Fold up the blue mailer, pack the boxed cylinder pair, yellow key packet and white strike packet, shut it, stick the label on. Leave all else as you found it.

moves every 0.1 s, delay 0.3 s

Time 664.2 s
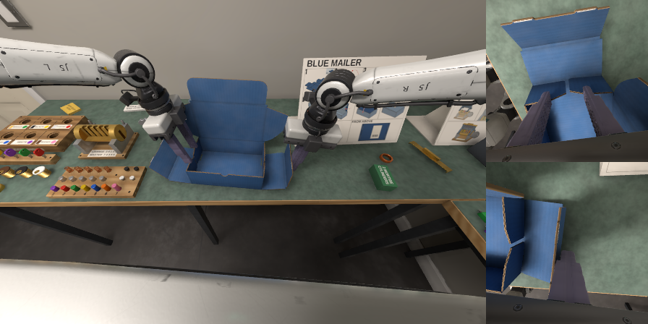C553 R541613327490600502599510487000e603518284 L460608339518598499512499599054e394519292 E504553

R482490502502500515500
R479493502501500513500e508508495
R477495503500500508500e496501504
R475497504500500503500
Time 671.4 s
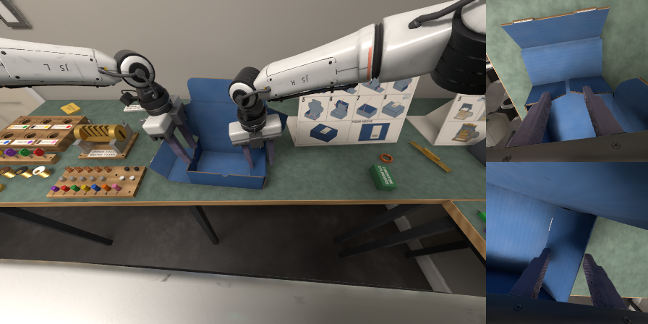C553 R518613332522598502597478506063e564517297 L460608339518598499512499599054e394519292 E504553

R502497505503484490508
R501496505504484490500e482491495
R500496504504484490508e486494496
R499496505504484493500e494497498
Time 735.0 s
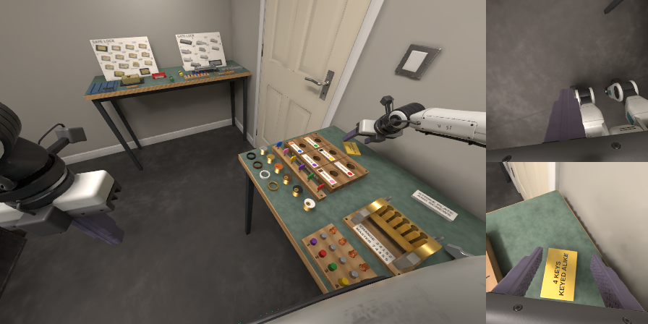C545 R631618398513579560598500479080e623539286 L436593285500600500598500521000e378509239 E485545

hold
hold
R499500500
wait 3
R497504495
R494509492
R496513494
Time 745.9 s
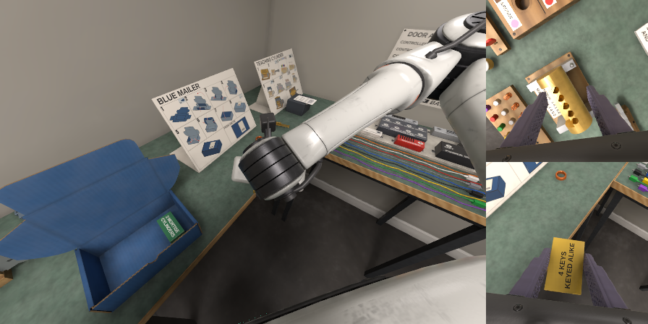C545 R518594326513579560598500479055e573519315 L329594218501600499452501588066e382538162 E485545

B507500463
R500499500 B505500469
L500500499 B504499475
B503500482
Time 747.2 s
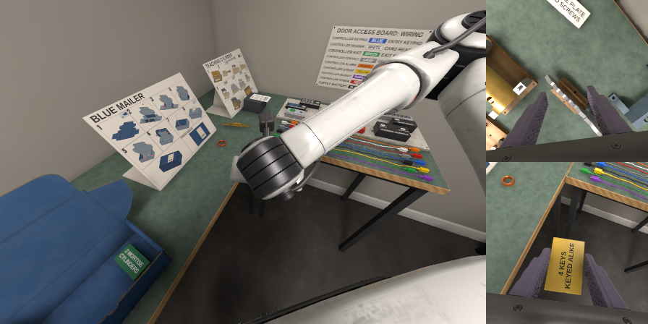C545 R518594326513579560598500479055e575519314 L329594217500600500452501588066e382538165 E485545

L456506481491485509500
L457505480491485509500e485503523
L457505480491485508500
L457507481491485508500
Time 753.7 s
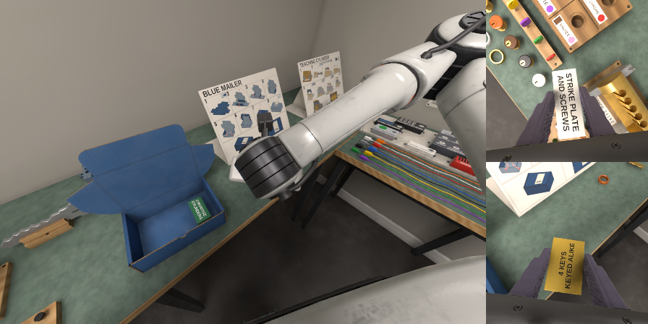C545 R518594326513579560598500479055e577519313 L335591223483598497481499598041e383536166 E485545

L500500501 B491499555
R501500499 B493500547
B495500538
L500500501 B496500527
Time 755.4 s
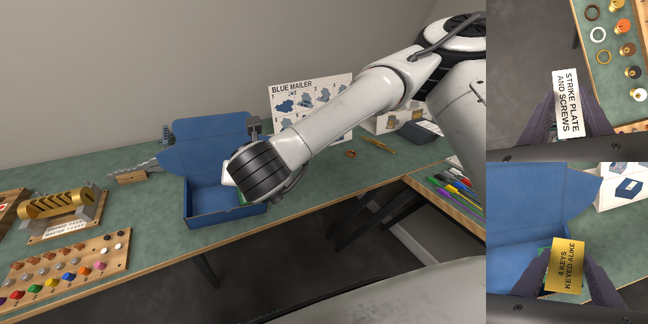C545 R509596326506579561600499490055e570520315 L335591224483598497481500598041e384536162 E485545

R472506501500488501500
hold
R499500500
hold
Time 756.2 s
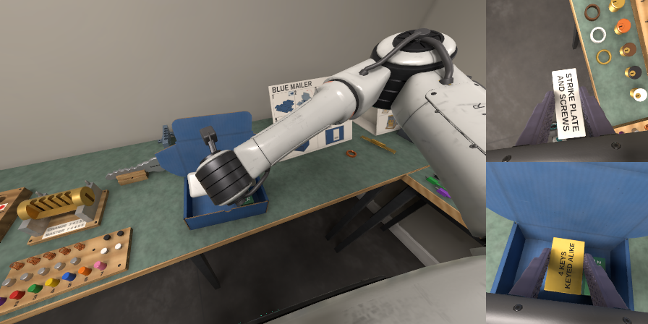C545 R486601328486579560598500522055e560524317 L335591224483598497481500598041e384536162 E485545

R501524501500500500500 L534502544502517503500e489504513
R500527500 L533502543502517503500e487505517
R500527500 L533502543503516503500e486504520
R500526499 L533502543503517503500
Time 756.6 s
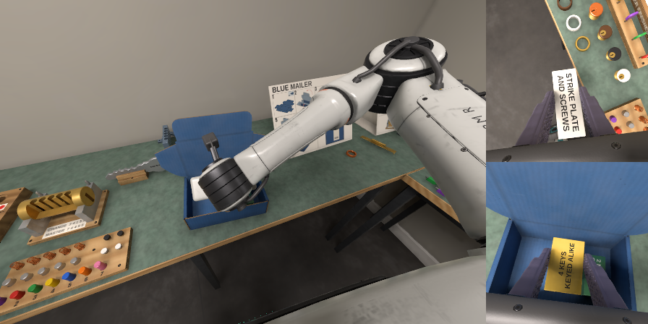C545 R487606329488579561598499521055e559526318 L345592237479598502497497600041e382536165 E485545

R500525499 L533502544503517503500
R500521500 L533502543502517503500
R500514500 L533501543502517503500
R500507500 L533502543503516503500
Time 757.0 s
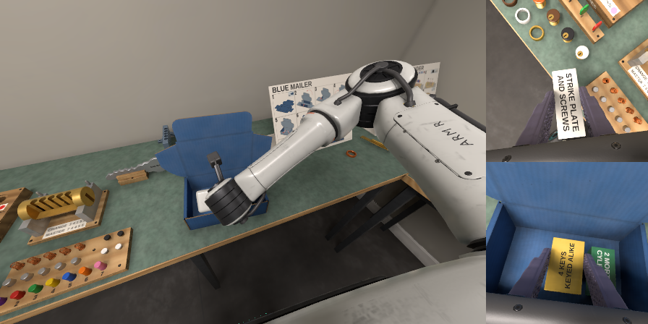C545 R487618329487579560598499521055e557534319 L359593256475596511523494597041e376538174 E485545

R500502500500500500510 L533502543503516503500
R500501500500500500508 L533502543503517503500
L533501543503517503500
L533501543503517503500
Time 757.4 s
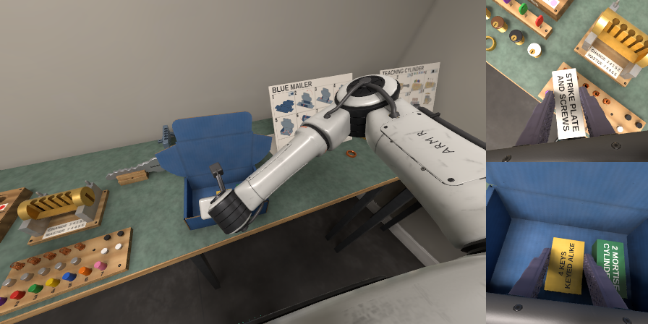C545 R487625329487579560598500521055e556538319 L374594275474594521547493588041e369539190 E485545

L533502543502517503500
L536502540502516503500
L540501536503516504500e503502543
L545499526503517504500e506501539
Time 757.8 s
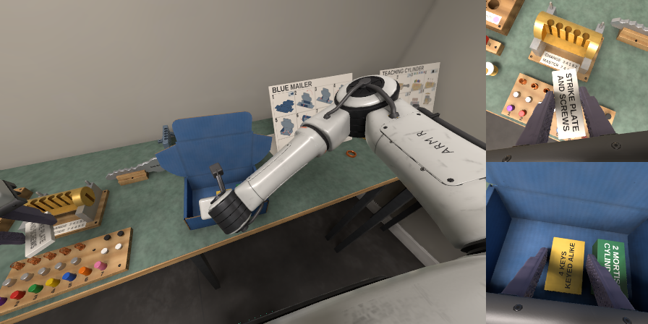C545 R487625329487579560598500521064e556538319 L390595294477592531568493573041e366542210 E485545

L550497517503517503500e509502537
R500499500 L553498511503517503500
L554498508503517503500
L553498507502516503500
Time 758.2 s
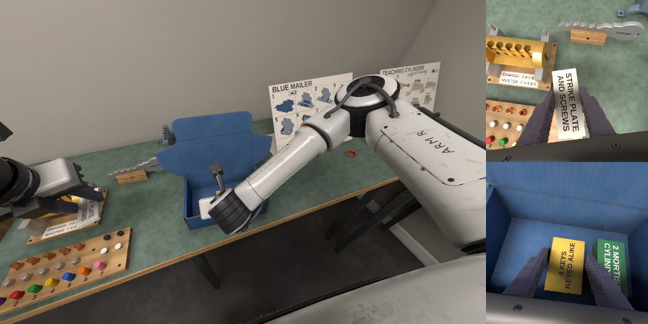C545 R487624329487579560598500521063e556538319 L407595309480590539585496553041e368544230 E485545

L549498507502515503500
L531499504501510502500
L510499501
L500499500
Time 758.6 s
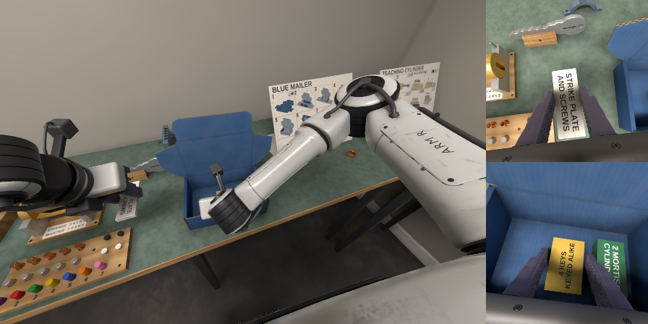C545 R487625329487579560598500521063e556538319 L431594312486587547595499530041e374546247 E485545

hold
R501496500
R500478500
R499459500
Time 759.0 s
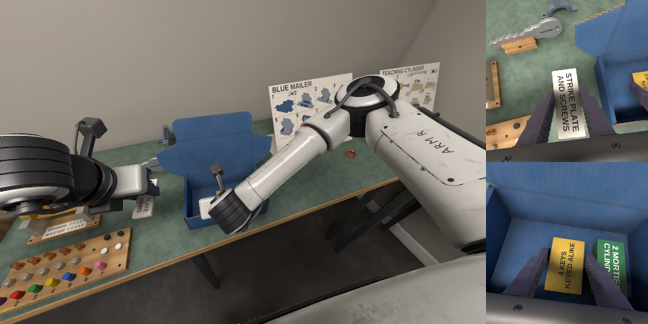C545 R487625329487579560598500521063e556538319 L439594313489587549598500521041e377546253 E485545

R500451500
R503451501499500499460 L504501500
R513458502494500498460 L522508499
R525466504489501497460 L542515499
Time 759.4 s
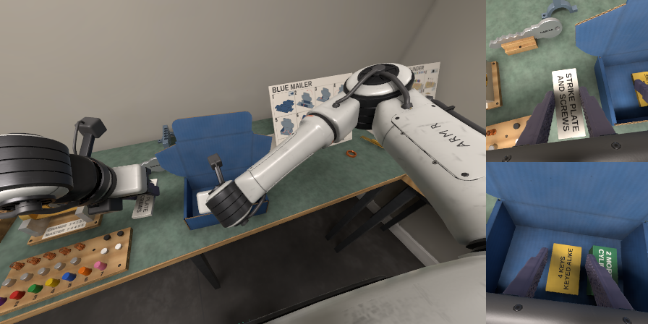C545 R487615329487579560598500522063e558532318 L439594313489587549598500521041e377546253 E485545

R535472506486501497500 L550514509
R540476507486500497460 L549511520
R540478507486500497475 L545508528
R540478507486500496500 L540506530
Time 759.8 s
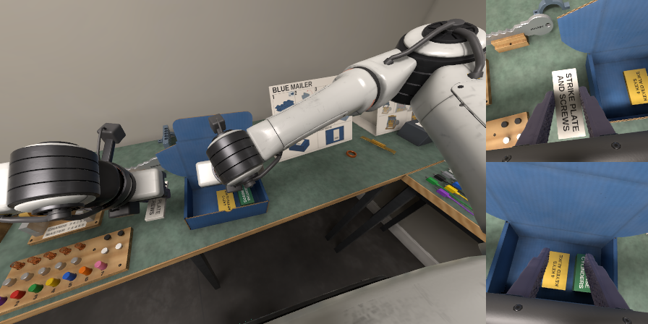C545 R493596329489584553598499521047e570520316 L448597313489587549598500522041e384548261 E485545

R541478507486500496500 L524502520
R541478507486501496500e528497485 L508500507
R540477506486501496500
R540477506486500496500
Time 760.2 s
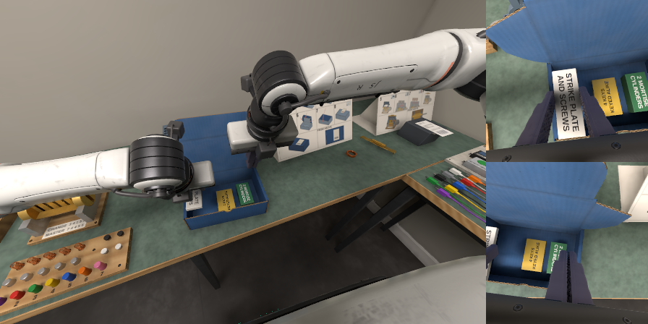C545 R510586332492594534598500522000e590518309 L468601324488587548598501522041e403550278 E485545

R541478507486500496500
R539480507487500496500
R523487504492500497500
R507496501
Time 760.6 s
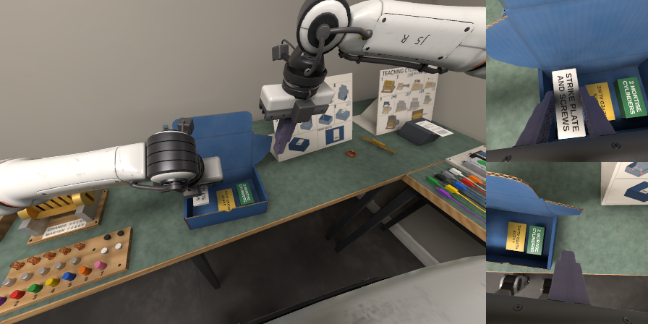C545 R528575335497599513598501521000e602518303 L471601325489587549598500522041e404550279 E485545

hold
hold
hold
hold
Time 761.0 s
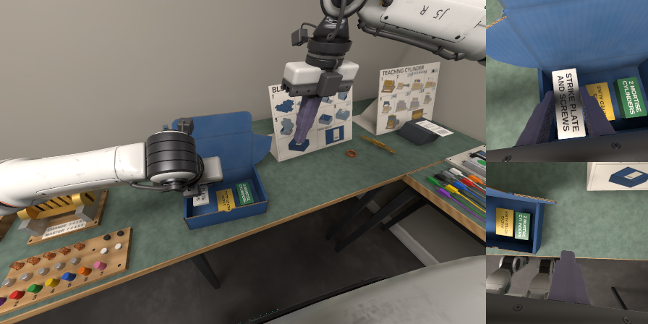C545 R539570336499600500598501522000e604518301 L470601325489587549598500522041e404550279 E485545

hold
R500500501
hold
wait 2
L500506500
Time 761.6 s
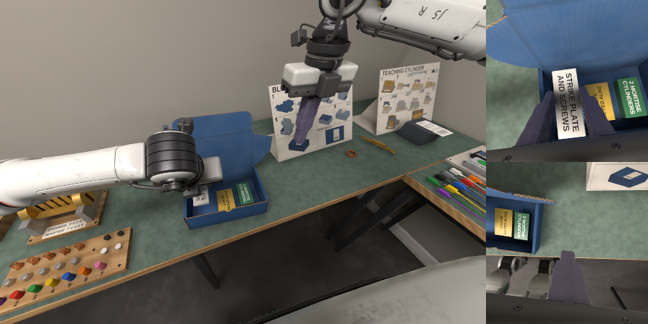C545 R539570336500600500598500521000e604518301 L470601325489587549598500522041e404550279 E485545

L500514500
L499525500
L500534500500500499500
L500540500
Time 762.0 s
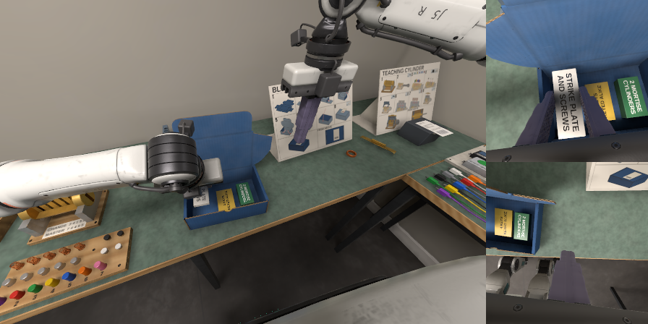C545 R539570336500600500598500521000e604518301 L470603325489587549598500521041e404550279 E485545

L500538500
L500528500
L501516500500501500510
L500507500500500500508
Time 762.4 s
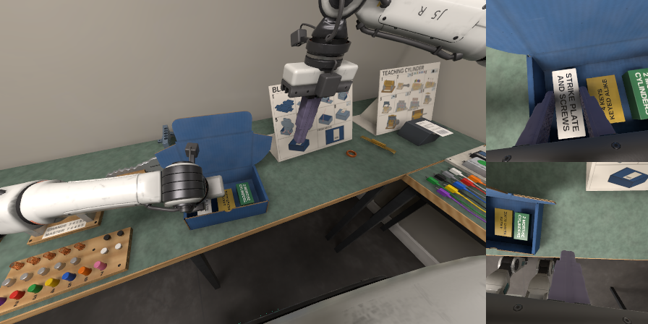C545 R539570336500600500598500521000e604518301 L470618325490587549598500522041e404557277 E485545

L500502499500500500500
hold
hold
hold
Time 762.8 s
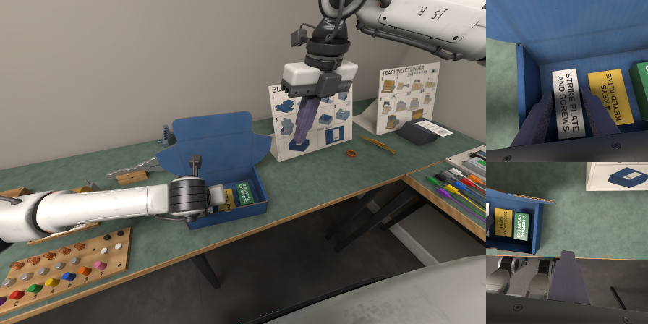C545 R539570336500600500598500521000e604518301 L470625326490587549598500521051e404561276 E485545

R500476500 L500478501
R499453500e489478498 L500456501
R494445500e483468496 L499448499
R487450502e476462495 L498452499500499500514
R471466508e464463498 L492459498498493497500
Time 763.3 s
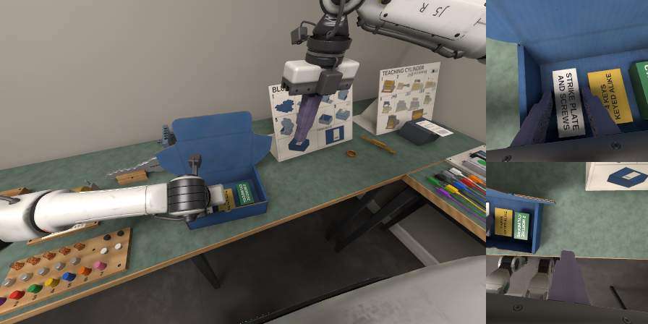C545 R539566336500600500598500521000e603516301 L471621325490587549598500521049e404559276 E485545

R455483512e454473505 L484468496495486494500
R447494514e448485511 L473482494494484493500
R446499515 L465493491494484493500
R446502515 L461499489494484493500
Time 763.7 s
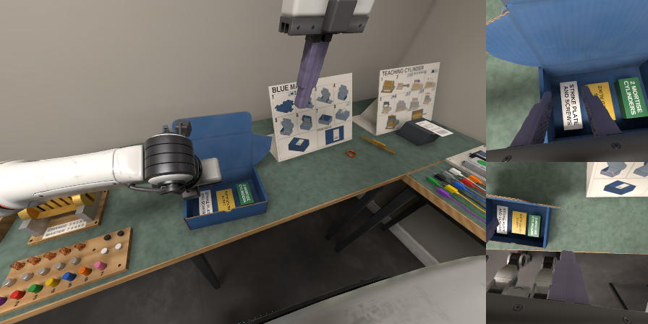C545 R532545338500600500598500521000e592501300 L469600325490587548597498525052e402549278 E485545

R447505514 L460500489495484493500
R457519511 L460501489495483493500
R470530508 L461501489494483493500
R486523505 L461500490494484493500
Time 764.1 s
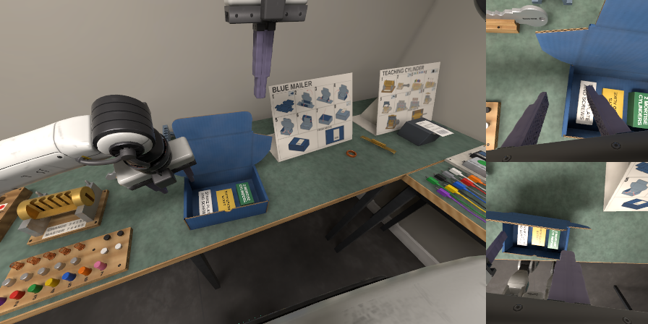C545 R509544345501600500598500521000e568498305 L455595321489592537587491549063e393548271 E485545

L461500490494484493500
L461499492494484493500
L464497498495484493500
L481493514495484493500
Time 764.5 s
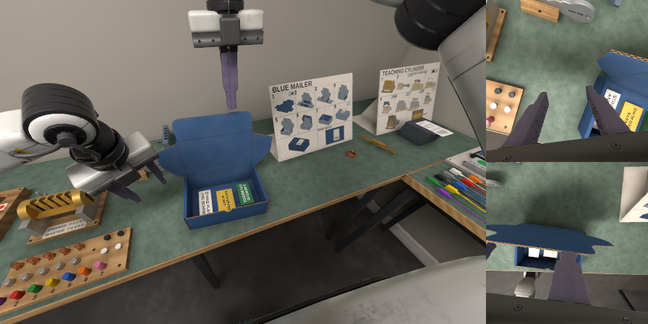C545 R495553348501600500598499521000e556502308 L437595317492596526571487570063e382549259 E485545

L499490529494484493500
L512488536494484493500
L517489536495484493500
L518489535495484493500e525486530
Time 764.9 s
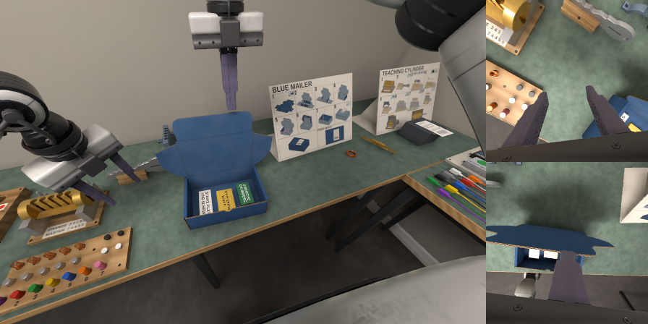C545 R495553348500600500598500521000e557502308 L423594318498599517550487586063e377549253 E485545

L518489535495483493500e527482529
L518489536496483494500
L517490534496485494500
L511494521498491496500
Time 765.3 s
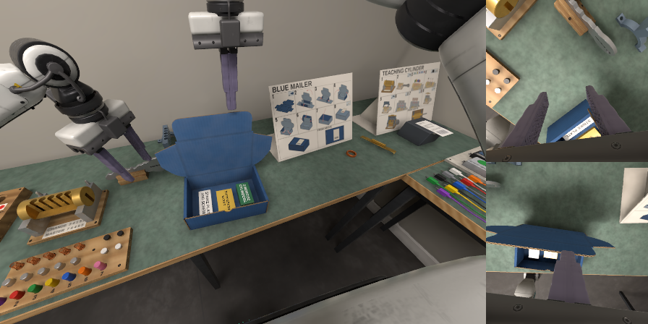C545 R495553348500600501598500521000e557502308 L430589333506600507526492596063e388544267 E485545

L504498507
hold
hold
R500505501
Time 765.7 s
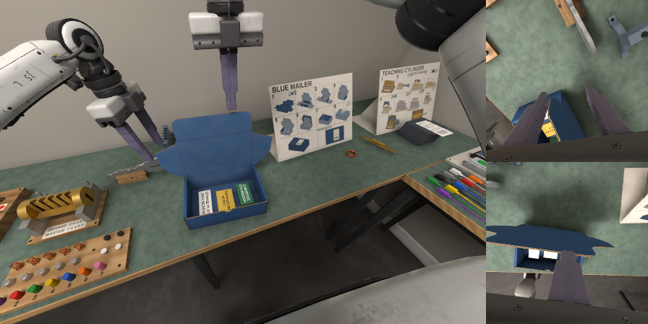C545 R495553348500600500598500521000e556502308 L436585346514599502505498600063e401540277 E485545

R500509501
R501510500499499500500
R501509499
R501506496500500500500
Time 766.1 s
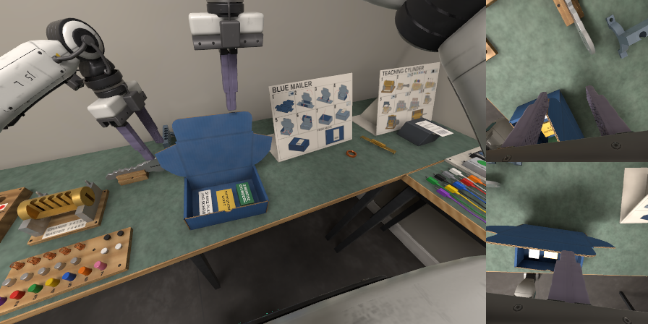C545 R495553349500600500598500522000e557502308 L437585346514599503504496600063e401540277 E485545

R502504491
R503506488e509496498
R503508487
R504512484
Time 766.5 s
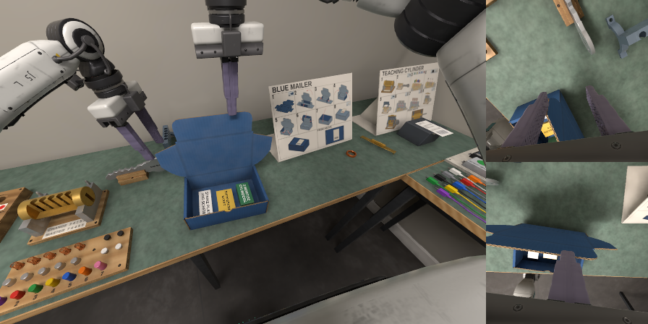C545 R495556348500600500598500522000e558503309 L437585346514599503504496600063e401540277 E485545

R504516483
R504522484
R504528487
R503534491
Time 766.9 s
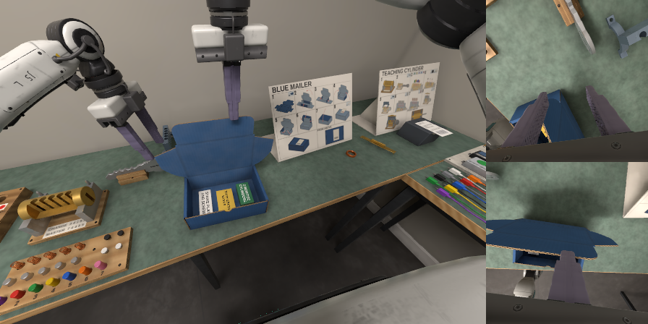C545 R497557342500600501598500522000e563501308 L437585346514599503504496600063e400540277 E485545

R502530493
R502525494
R501523496
R500523500e500505503
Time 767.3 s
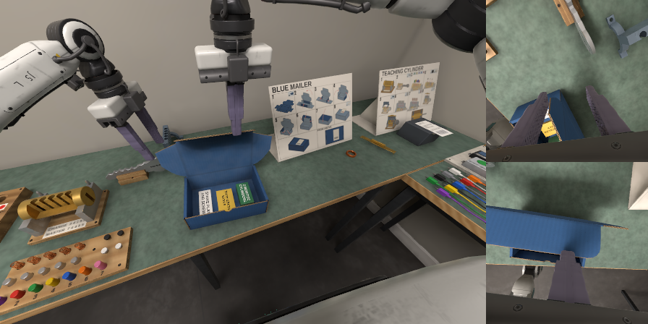C545 R498564335500600500598500522000e568503309 L437585346514599503505496600063e401540277 E485545

R499523504
R499521506
R500519505500501500500
R510513493499508500500
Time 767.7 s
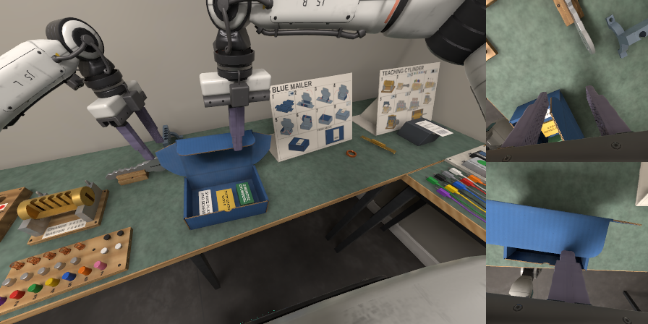C545 R499574333500600500598500522000e570506310 L437585346514599503505496600063e401540277 E485545

R521507479499515501500
R532503480499519501500
R538502490498520501540
R539502500498519501540e538501488
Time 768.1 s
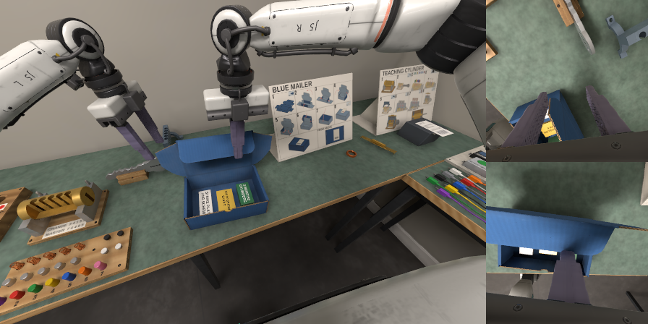C545 R500581333500600499599500517000e572509311 L437585346514599503505496600063e401540277 E485545

R539502507498519501540e535502487
R538501511498519501540
R538501513498519501534
R537502515498518501500
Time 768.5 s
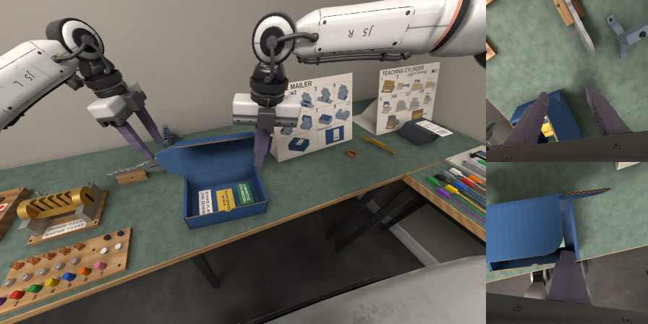C545 R515583328497600498599503488008e588509306 L437585346514599503505496600063e401540277 E485545

R534502518498518501500
R524501527498519501500
R512502535498519500500e494500504
R500503538498519500500e483497510
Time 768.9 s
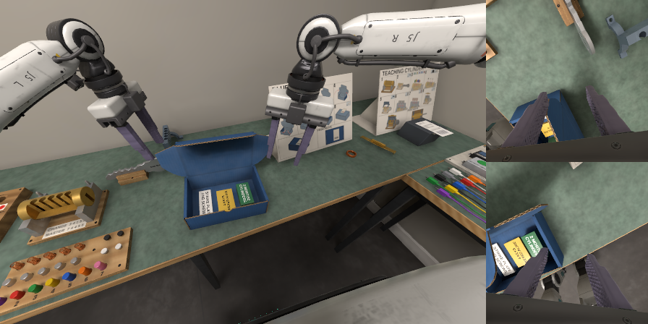C545 R532583333494600496592504461063e602513300 L437585346514599503505496600063e400540277 E485545

R491501538499519501500
R486501537499518501500
R481501535499518501500
R474502529500519501500
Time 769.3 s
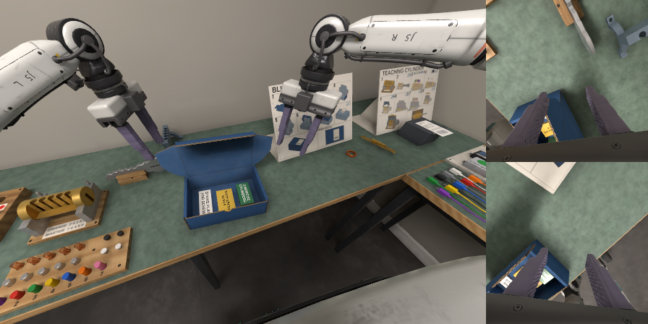C545 R538584347491599495576504435063e601514302 L437585346514599503505496600063e401540277 E485545

R470501522500518501500
R479500512500511501500
hold
hold
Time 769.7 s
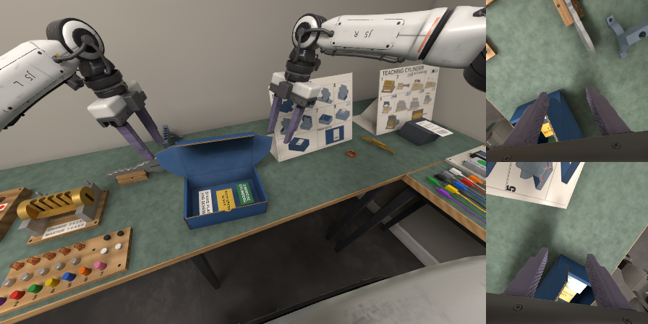C545 R530585362488599495555503416063e588515309 L437585346514599503505496600063e401540277 E485545

hold
hold
hold
R499500498 L503500499
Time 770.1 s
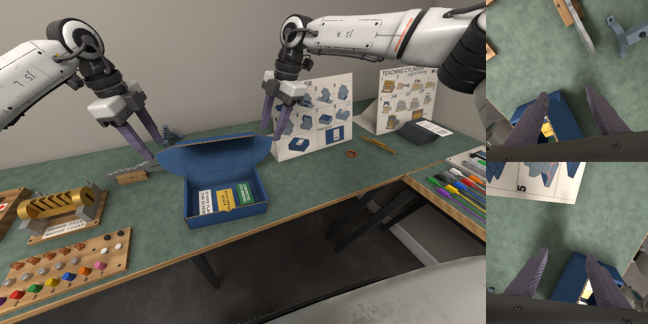C545 R525585365487599496546503411063e583515311 L437585346514599503505496600063e400540277 E485545

R497500496501500500500 L506500498
R496500495 L507500498
R497500494 L506499497
R498500491 L505500494
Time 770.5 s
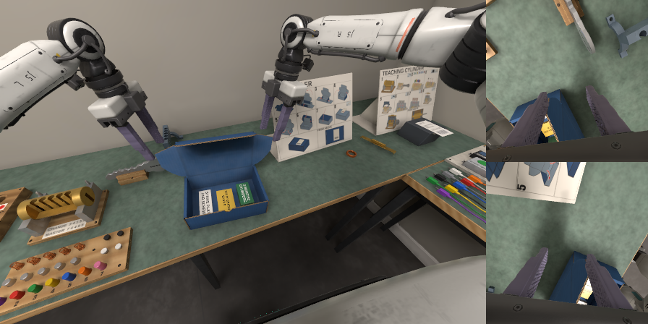C545 R525585365487599497546503411063e583515311 L437585346514599503504496600063e401540277 E485545

R499500488 L505500490500500500500
R498500484e508494495 L508500487
R496500482 L511500485
R493500480 L515499485
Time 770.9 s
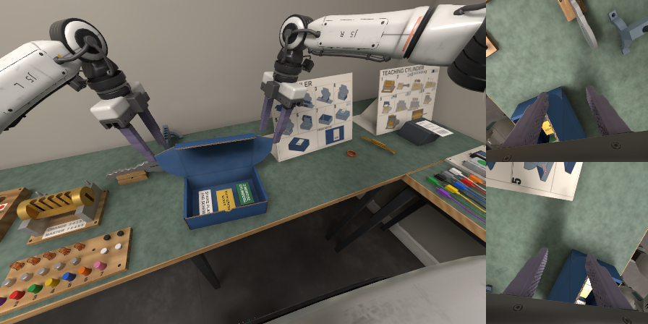C545 R524585362487599497547504412063e585514310 L439585343513599503505496600063e400540277 E485545

R490499480 L519499486
R488500481 L520499488
R487500483 L520500491
R486500486 L520500494
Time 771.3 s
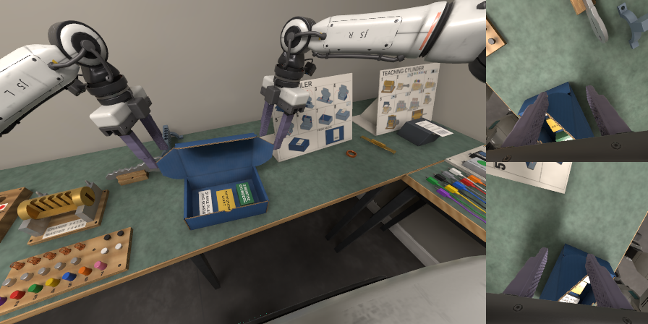C545 R523585354488599498547504412064e588512308 L443585337513599503505496600064e397541275 E485545

R485500489 L519500497
R484500492 L518500500
R485500496 L516499503
R490500498 L511499503
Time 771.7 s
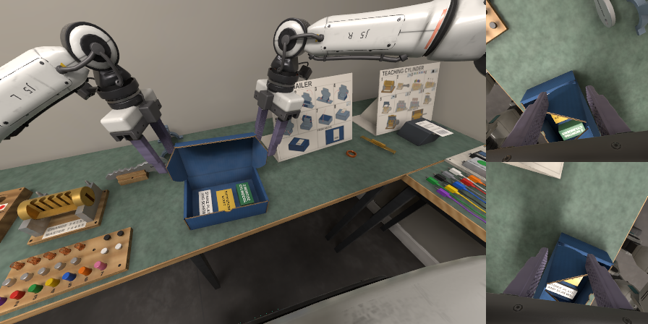C545 R517585348487599498547504412063e588511307 L451585333513599503505496600063e398542275 E485545

R496500499
L501500500
R499500500500501500484 L500500500500500500484
hold
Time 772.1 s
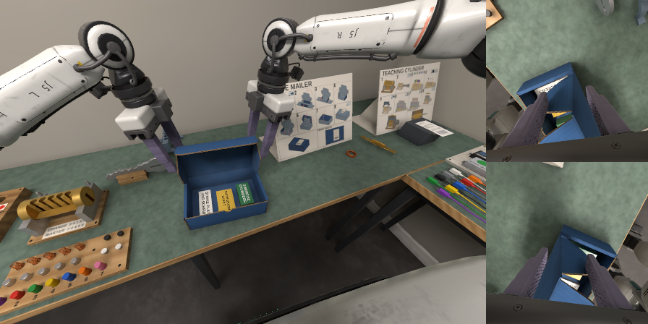C545 R512585346487599497546504412063e585510308 L457585334513599503505496600063e402542278 E485545

R500500500
R500500500500500501500
hold
hold
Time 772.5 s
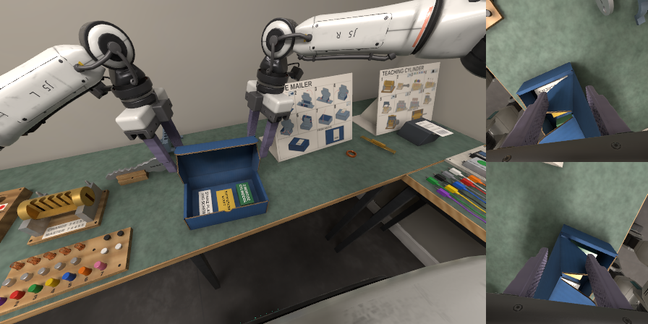C545 R512585346487599497546503411061e584510308 L457585334513599503505496600063e402542278 E485545

R500501500
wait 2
R498501499 L502501501
R497502497 L504502500
R499507491 L504508493
